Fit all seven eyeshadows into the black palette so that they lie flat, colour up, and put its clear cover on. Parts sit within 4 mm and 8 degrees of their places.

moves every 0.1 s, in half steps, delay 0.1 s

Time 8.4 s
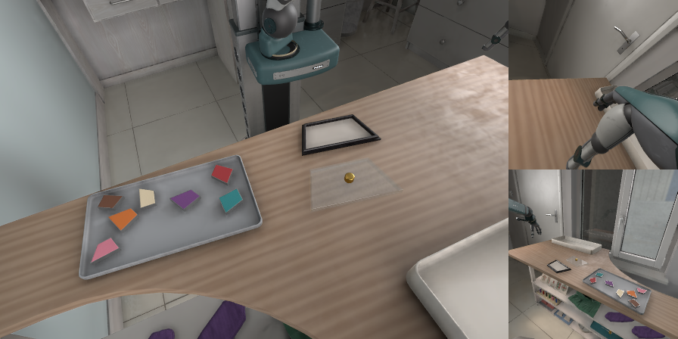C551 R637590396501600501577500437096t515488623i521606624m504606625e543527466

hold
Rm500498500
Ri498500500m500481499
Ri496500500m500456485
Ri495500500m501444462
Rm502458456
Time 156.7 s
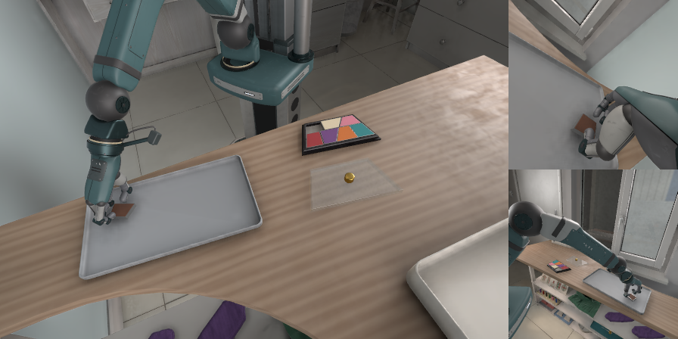C551 R415627331492600498468495405015t517526607i517568608m506543574e456534432

R522502493489540467500
R514512495493526478500
R506522498498510492500
R502518504506490506500
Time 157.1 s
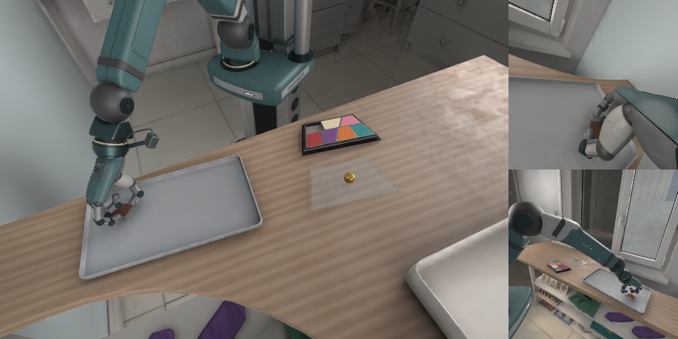C551 R420627330512599490443499418015t517526607i517568608m506543574e457534432

R502506508511474517500
R502498510513464525500
R499500512513458529500
R497500512511456531500
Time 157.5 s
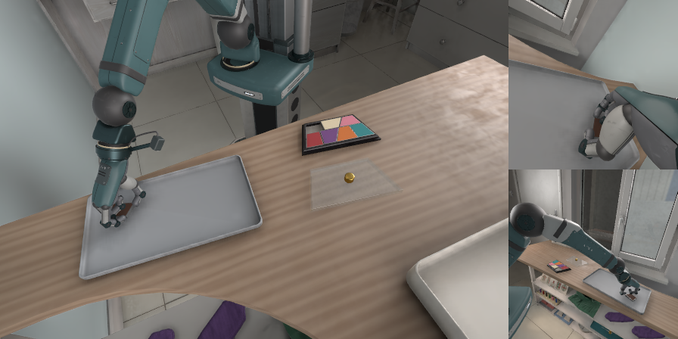C551 R420630331504600497456499410015t517526607i517568608m506543574e457534431

R497500512509458530500
R497500512507458532500
R495500512506458534500
R495500512502460534500
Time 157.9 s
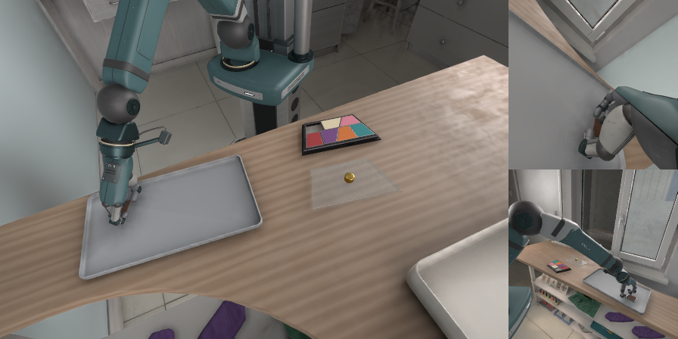C551 R419630334481598502485499401015t517526607i517568608m506543574e458533433

R495500512500464534500
R496500510499472528500
R496500506499480520500
R498498502500494506500
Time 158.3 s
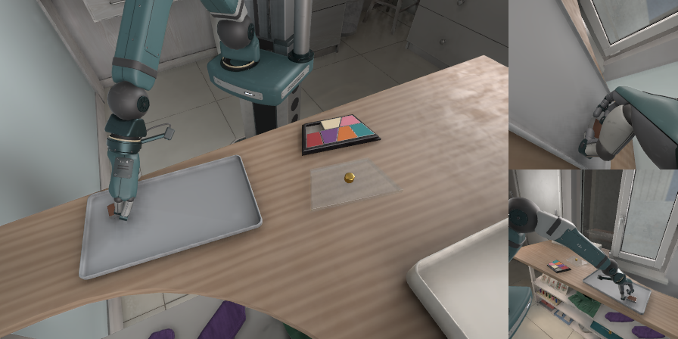C551 R417629336459591495511499401015t517526607i517568608m506543574e459531435

R500496498500504494500
R500486498500508490500
R502480498500508492500
R502484500
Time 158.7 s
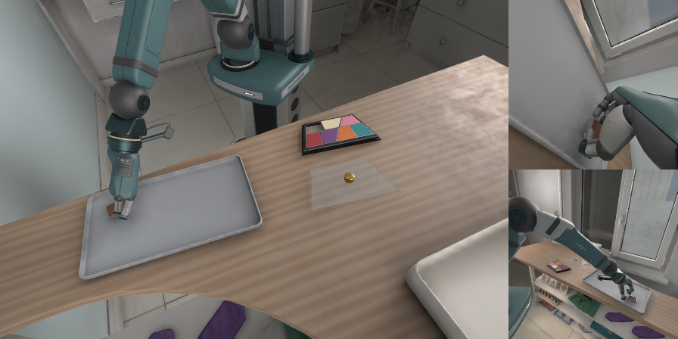C551 R417628336459591495511499401015t517526607i517568608m506543574e459531435

R500494500
hold
hold
Rt499494500i499505499
Rt498487504i498512503
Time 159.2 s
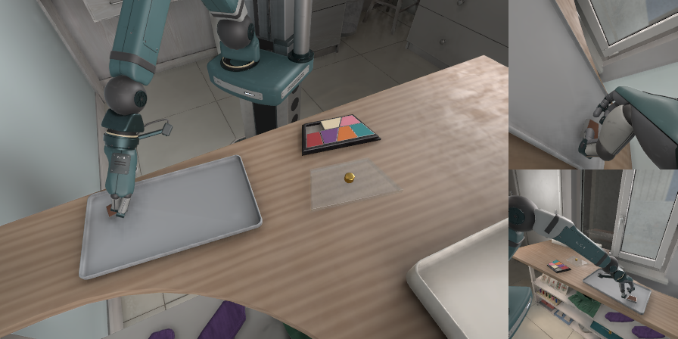C551 R417626336461592495510499400015t517526607i517568608m506543574e460531436

Rt498489503
Rt499492503
hold
Ri500501500
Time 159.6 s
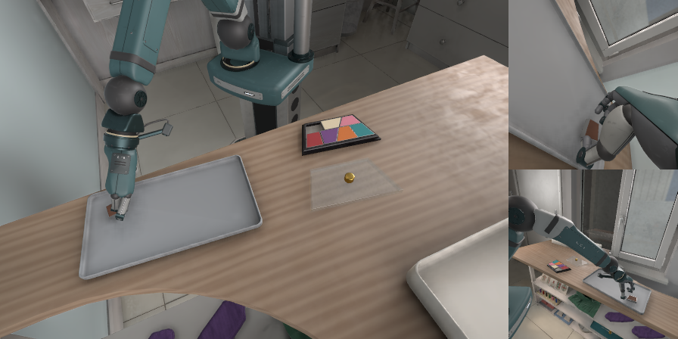C551 R417626336461592495510499400033t515514610i515580611m506543574e459531436

R500498500500502498500
R496498498498512490500
R492500498495526480500
R488500497491536472500
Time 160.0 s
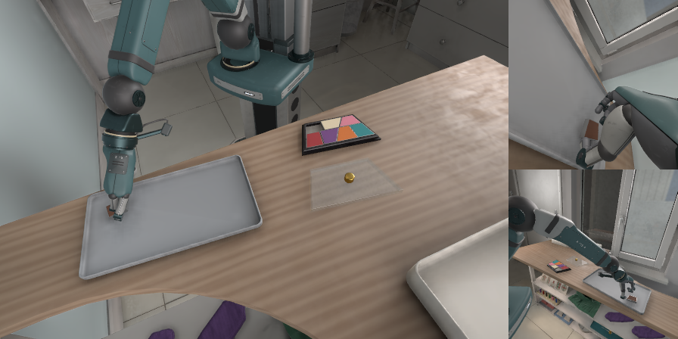C551 R417626335465594497504498400035t515513611i515581611m506543574e459531436

R486500497489542467500
R486498497490546465500
R486500497488546463500
R486500497488546465500
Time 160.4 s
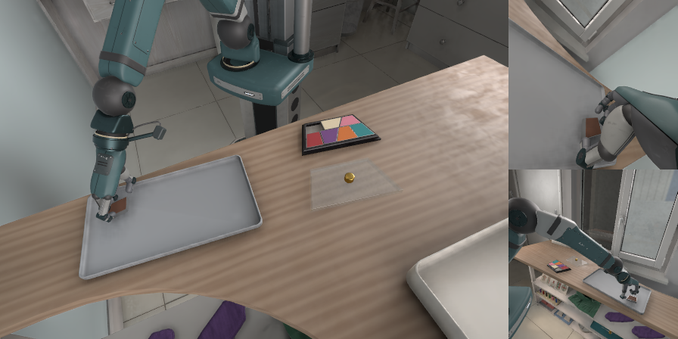C551 R415626335487599497473494404035t515512611i515581611m506543574e457532435

R486500497488546465500
R486500499489544467500
R488502499491540472500
R490508500493528480500
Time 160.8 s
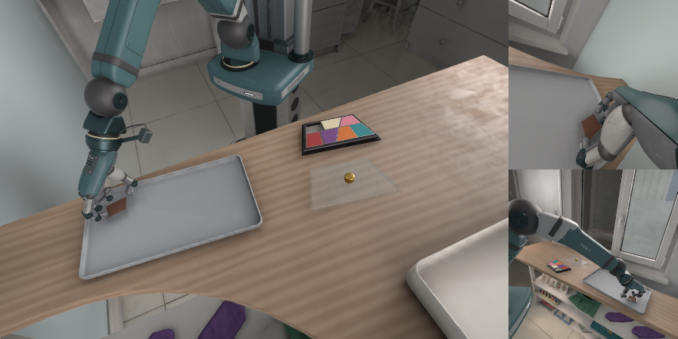C551 R413627334509599490443497418035t515512611i515581611m506543574e456533434

R494514500
R498512500504492504500
R500504500511476515500
R502500500515464523500
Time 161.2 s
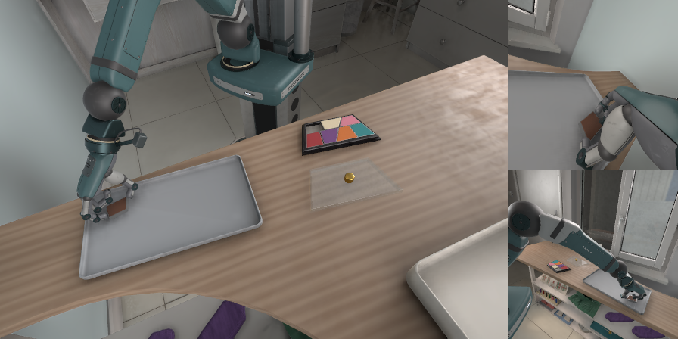C551 R412629334512599490439499421035t515512611i515581611m506543574e455534433

R502500500517458527500
R502500500515458529500
R502500500513458529500
R504500500511458531500
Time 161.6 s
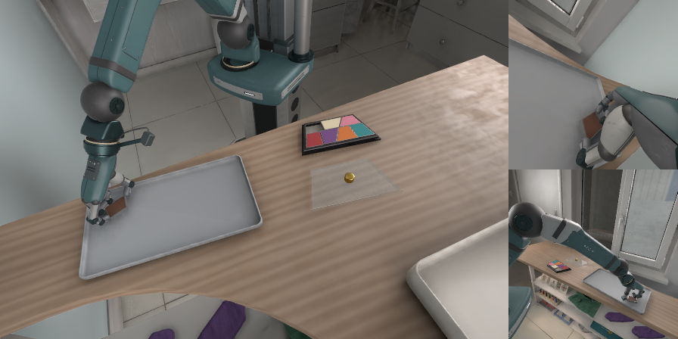C551 R412629334494600501464499407035t515512611i515581611m506543574e455534432

R504500500507458530500
R504500502505460532500
R502500502504460534500
R502500502502460536500
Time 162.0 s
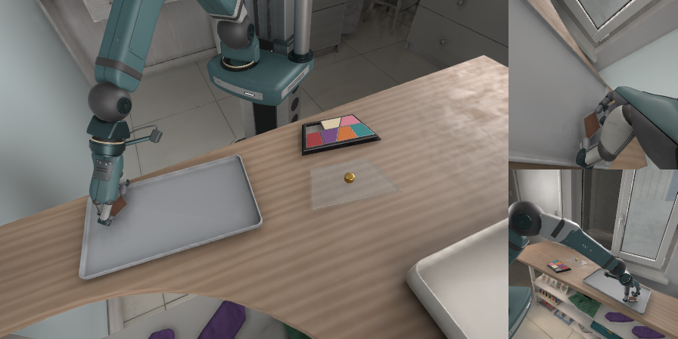C551 R412629335472596501493499400035t515512611i515581611m506543574e456533433

R502502502498462536500
R502502504494466538500
R502502504494470536500
R502502502495476530500
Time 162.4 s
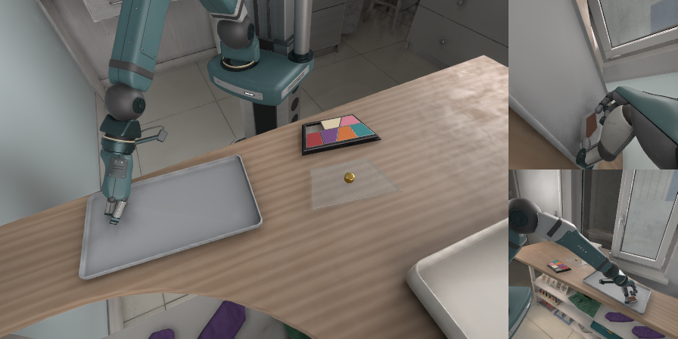C551 R411628335448585489520499402035t515512611i515581611m506543574e458532435

R502500502495484522500
R502500500498494508500
R500498500500502496500
R498496498503508488500
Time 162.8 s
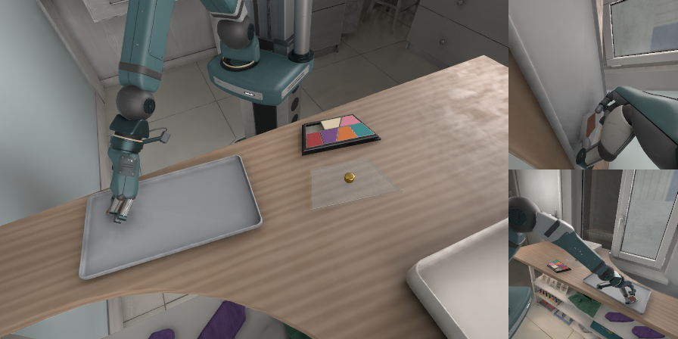C551 R411628335440578482529500404035t515512611i515581611m506543574e459531436

R498494500503510486500
R500486500503508488500
R500480500502504494500
R500484500
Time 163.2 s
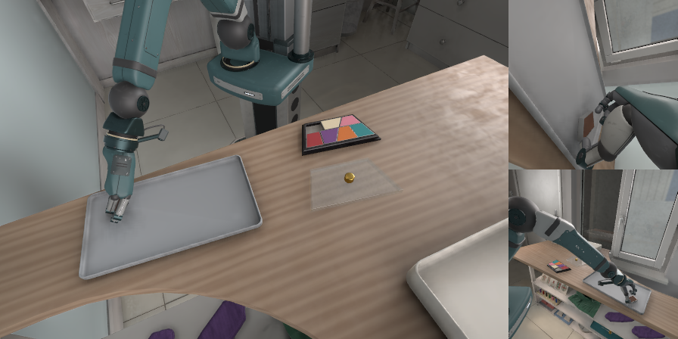C551 R411627335445583486523499403035t515512611i515581611m506543574e458531436

hold
hold
hold
R500500498499512486500t502512496i502489497
R502502494497524474500t500502500i500498500m500500499
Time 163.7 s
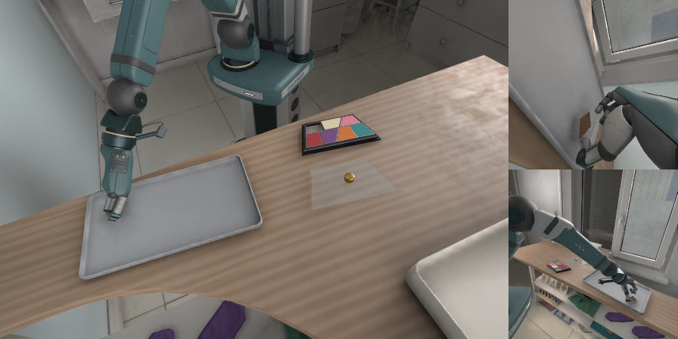C551 R411625335446583487523500403035t515512611i515581611m506543574e459531436

R502502492494534464500t500503500i500497500m500500497
R504500492494540460500t501504498i501495498m500501500
R504500492494542458500t500498499i500502500m500500501
R504500492494544460500t500500499i500501500m500500499
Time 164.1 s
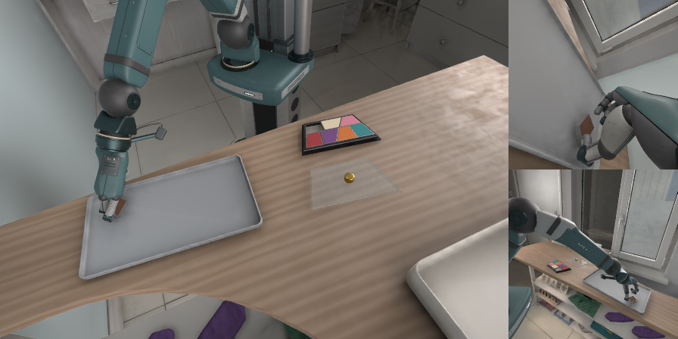C551 R413626334464593494500494400026t516518609i516575610m506544573e458532435

R502502492494544460500t500503498i500497498m500500501
R502502494496544462500t500504499i500500499
R502502494496542464500t500501498i501498497m500500501
R504504494495538468500t501502499i501497499
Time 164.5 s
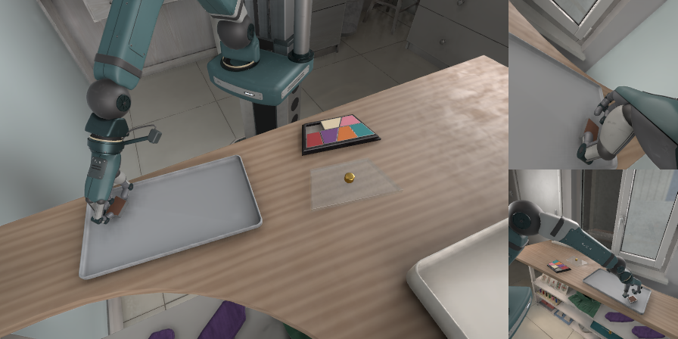C551 R414626332491600497468495405022t516521607i516573608m506544574e456533433

R502514496497526480500
R502524500500508494500
R500520502504488508500
R502508506507474516500t500503499i500497499m500500498
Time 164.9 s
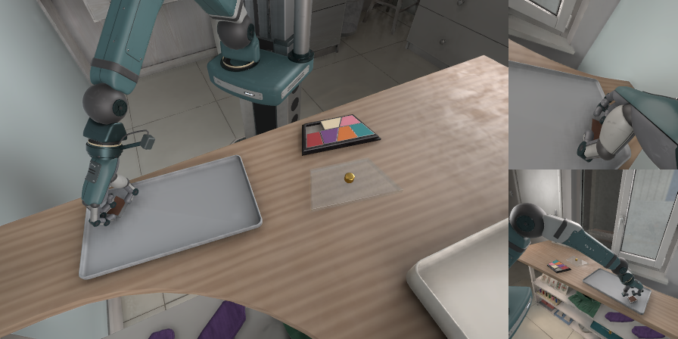C551 R415629331506600496451500413019t517523606i517570607m506544574e455535431

R502500510509466522500t499500500i500499500m500500501
R501498512511462527500t500502500i500497500m500500499
R499500512509460528500t500499500i500500501m500500501
R500500510507460530500t500503500i500498500m500500499
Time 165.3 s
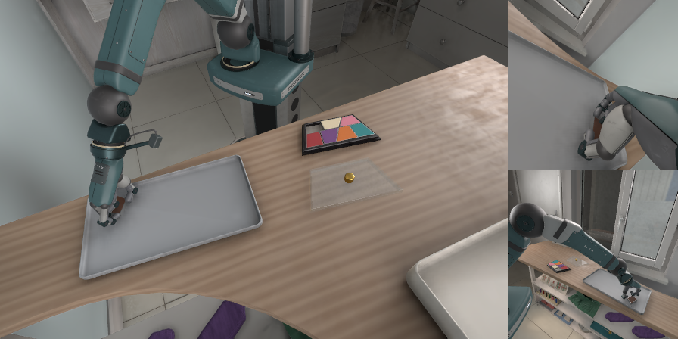C551 R415630333491600502471499404017t517524606i517568607m506544574e456534432

R500500510505462532500m500500497
R498500510503462532500i500499499
R498500510500464534500i500501500m500500497
R498500510498466536500t500499500m500500497
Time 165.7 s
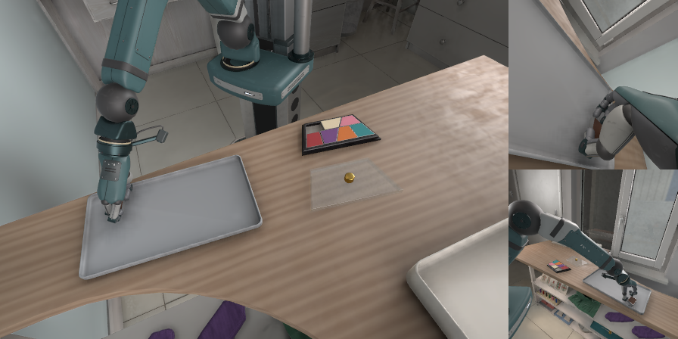C551 R414630335469595500498499400014t517527606i517566607m506544571e457533433

R498500510496468536500m500500499
R496500510494470538500t500497500i499502500m500500505
R496500508492472538500
R498500506493482526500m500500504
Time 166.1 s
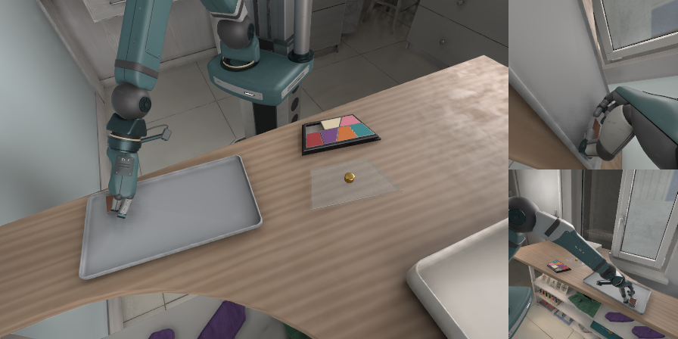C551 R413630337449586489519499402015t517526606i517568607m506544569e459531436

R500502502i500501500
hold
R500500500500500500500
R500492500
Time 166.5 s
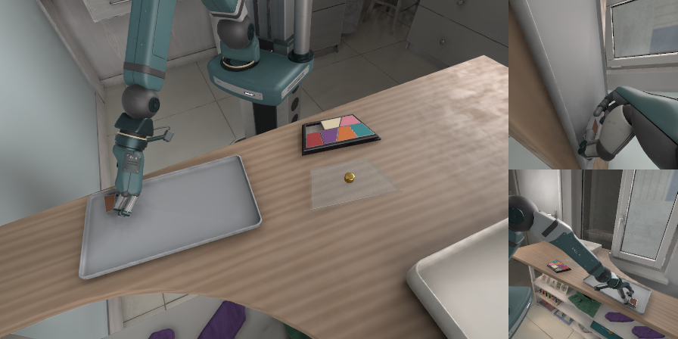C551 R412629337439577480530499405018t517524606i517570607m506543574e459530437

R500482500
R500480500
R500488500
R498496500
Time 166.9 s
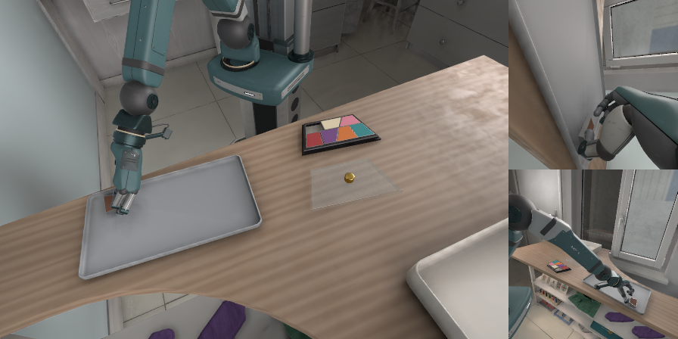C551 R412626337439576480530499405018t517524606i517570607m506543574e460529438

hold
hold
hold
R500498500498506492500t499495500i499504500
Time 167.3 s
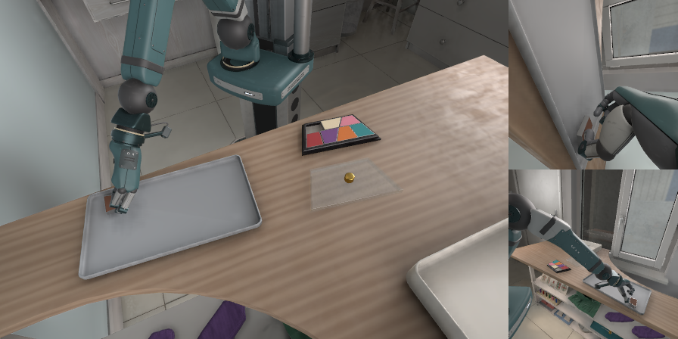C551 R412626337439576480530499405018t517524606i517570607m506543574e460529438

R498496500495516482500
R494494500489526471500t500496500
R492492500486534465500
R492494500484538459500i500501500
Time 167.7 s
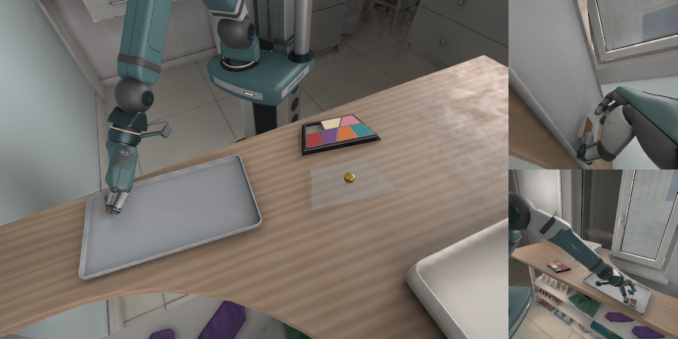C551 R412626337446582483519493402024t516520606i516574607m506543574e459529438

R492496500484540457500
R490498502482542455500
R490498502482542457500
R490498502482542457500
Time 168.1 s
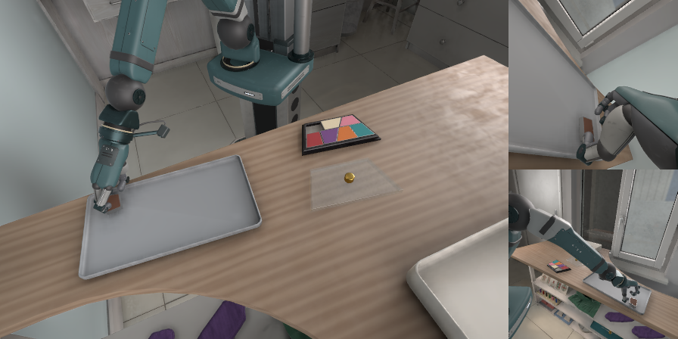C551 R411625337471595485482479404025t517519606i516574607m506543574e458529439

R492500502482542457500
R492500502480544457500
R492502502480544457500
R490502502482544457500
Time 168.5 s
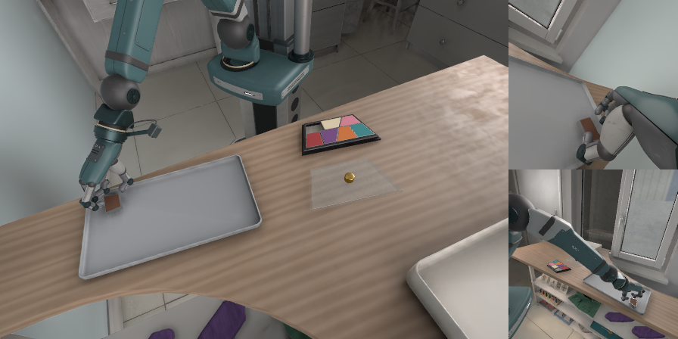C551 R410625337496597477448478418025t517519606i516574607m506543574e457530439

R490500502482542459500
R492500502482540461500
R494500502482538465500
R494500502485532469500
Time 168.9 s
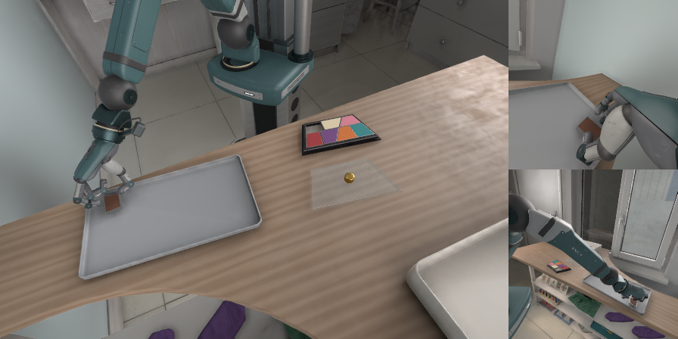C551 R409625337515592463421488439025t517519606i516574607m506543574e456530439

R494500502489526475500
R496500502491520482500
R498500500493514486500
R498500500496508492500
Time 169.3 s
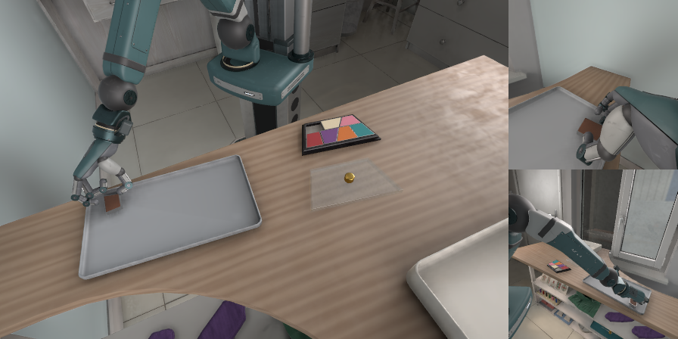C551 R409625337522585452411498455025t517519606i516574607m506543574e455530439

hold
hold
hold
R500508500t500501500i500499500
R500518500t500503500i501496499m500500498
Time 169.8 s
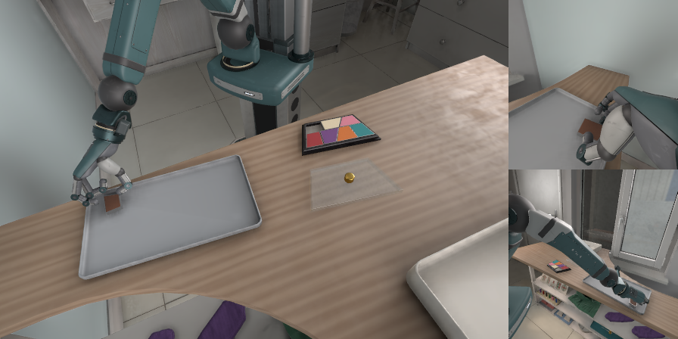C551 R408625336523584451410500457025t517519606i516574607m506543574e455530439

R500520500t500501500i500499500m500500499
R500516500m500500501
R500508502t500499500m500500501
Ri500501500m500500501
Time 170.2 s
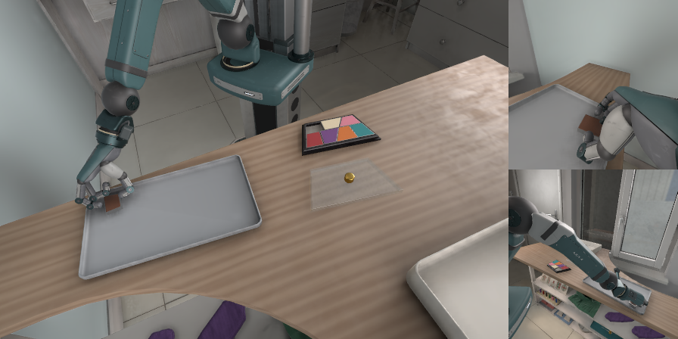C551 R408629336523584451410500457023t517521606i517573607m506543574e454531438

hold
R500500500
Rt500505500i500495500
hold
hold
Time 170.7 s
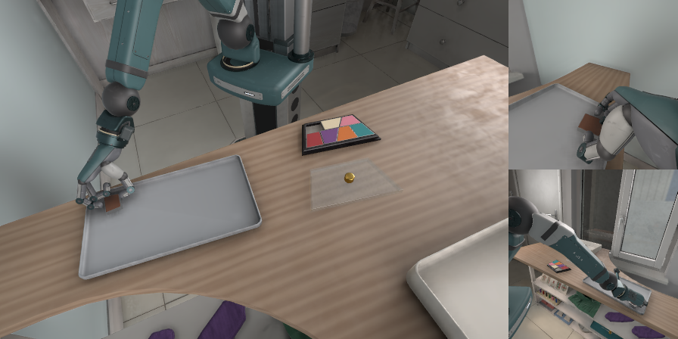C551 R408629337523584451410500457020t516522606i517571607m506543574e454531438

Rt501502500i501496500
Rt500498500i500499500
Rt500500499i500497499m500500498
R500500500502498500500i500498499m500500497
R500498498510492504500t500502499i500497499m500500497
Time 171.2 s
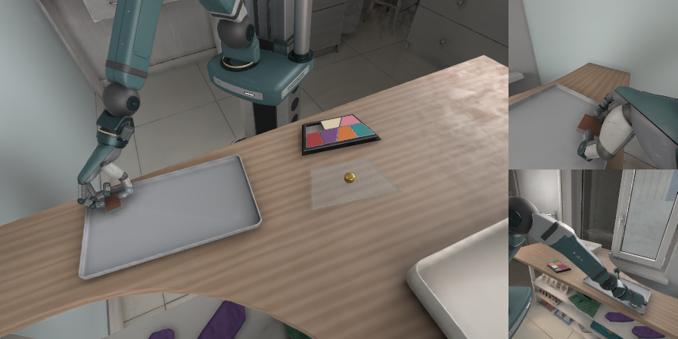C551 R408629337523584451410500457018t517523606i517568607m506543573e454531438

R500498498518484511500m500500497
R502498496523476515500t500502500m500500497
R502500498525470517500m500500497
R502498496525470517500m500500497
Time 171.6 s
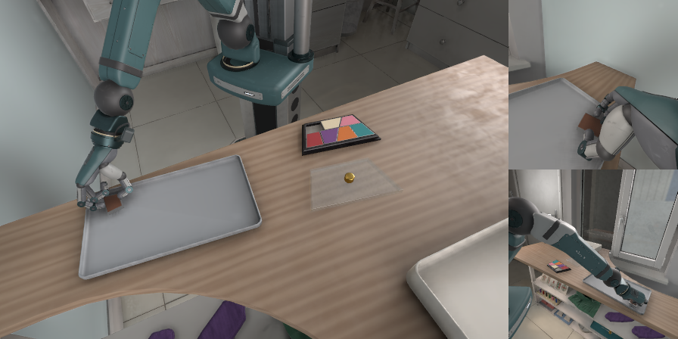C551 R409629337522591466416499445018t517524606i517568608m506544569e454532437

R502498498523470517500
R502500498517474515500
R500500498512482511500
R500500498506490506500
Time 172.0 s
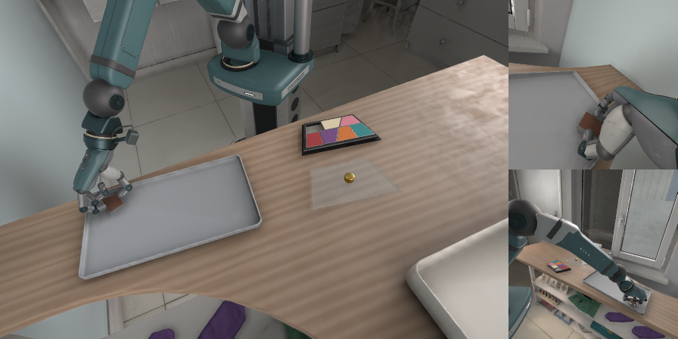C551 R409629337516597483429499430017t517524607i517568608m506544567e454533435

hold
hold
hold
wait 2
R512484507
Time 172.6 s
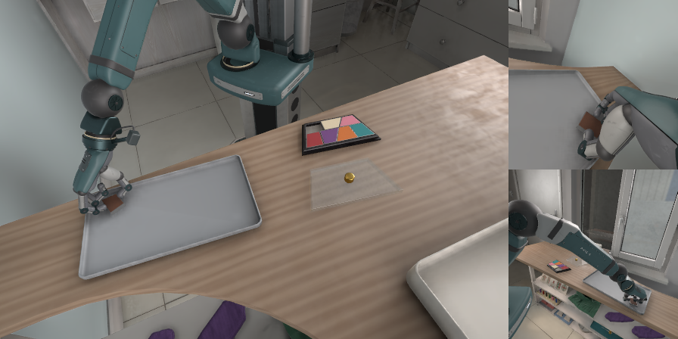C551 R409629337515598485431499427017t517524607i517568608m506544567e453533435

R527470513500496500500
R555460523500492500500
R579460532500490500500
R596462538500486500500
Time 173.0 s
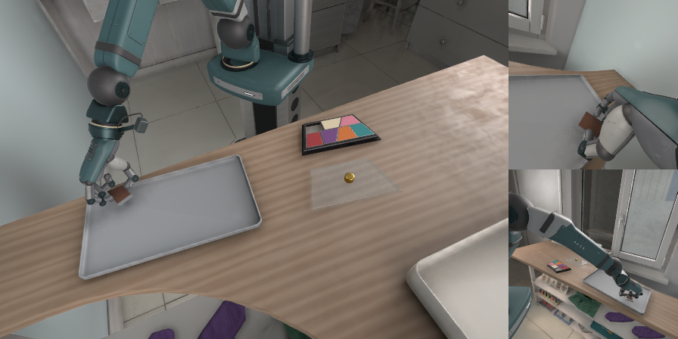C551 R416623340515598485434499425017t517524607i517568608m506544567e457529439

R604466543502484500500
R610476543502482500500
R614484543502480500500
R616492545502480500500
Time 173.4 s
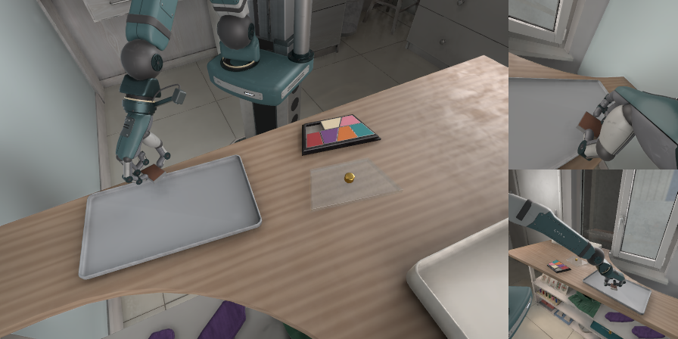C551 R437617349516598487443499418017t517524607i517568608m506544567e467522452

R616498545500478498500
R616500543500478498500
R618500543502476498500
R618500543502474500500
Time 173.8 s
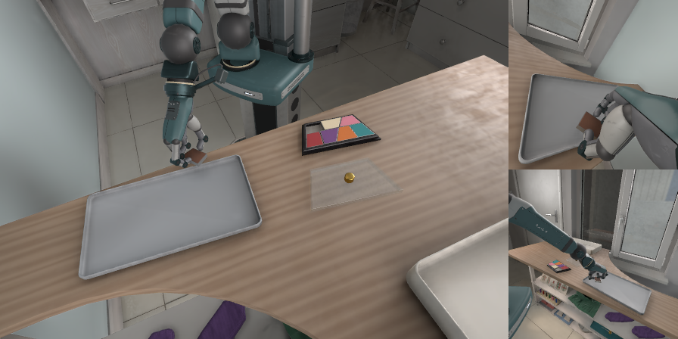C551 R460616359518598490456499410017t517524607i517568608m506544567e473519463

R618500545500472500500
R618500545500472500500
R620500544502470498500
R620500544502468498500
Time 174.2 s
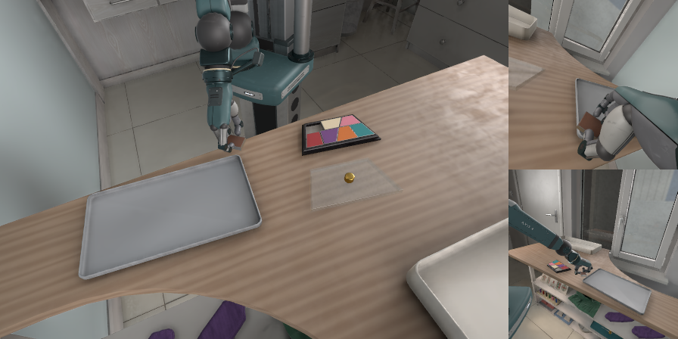C551 R482616369519598493474498403017t517524607i517568608m506544567e477517473

R622502546500468500500
R620504546500466498500
R618510545502468498500
R610520541502470498500
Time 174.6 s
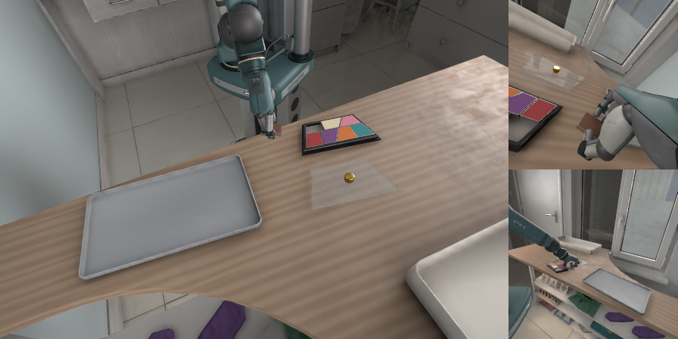C551 R505617378519598498496499400017t517524607i517568608m506544567e477517479

R600528539500472498500
R585530532500476500500
R571528527500480500500
R555524523500486498500
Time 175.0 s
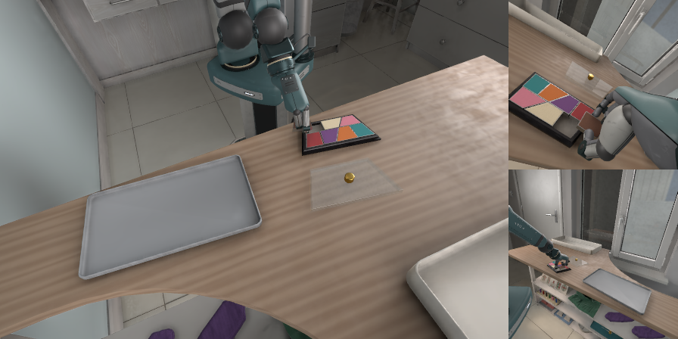C551 R522622385519598502515499401017t517524607i517568608m506544567e477517477

R541518518500490498500
R524508509
hold
hold
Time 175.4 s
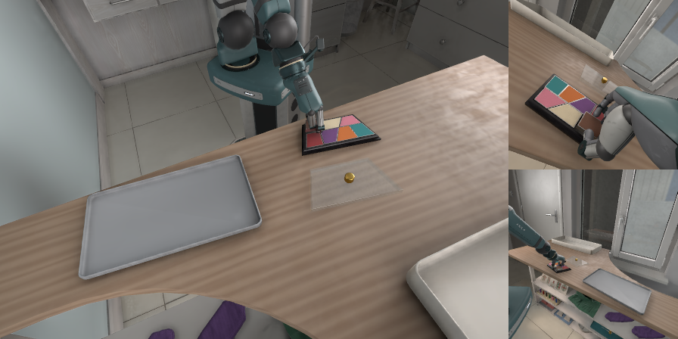C551 R529625388520598503521499402017t517524607i517568608m506544567e479517474

hold
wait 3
R502502502
R502502502502498500500
R502504500
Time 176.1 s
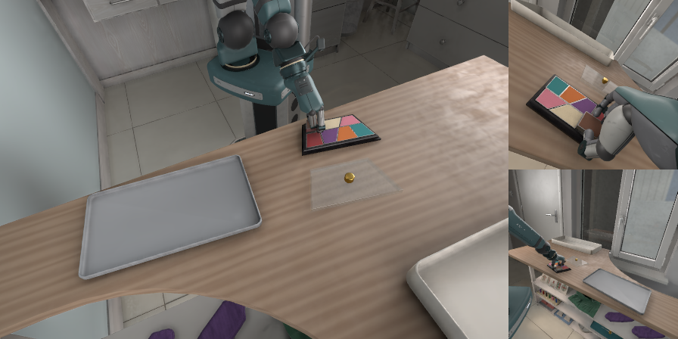C551 R529626388520598503521499402017t517524607i517568608m506544567e479517473

R500504500
R500506500500500500500
R498508500
R500508500
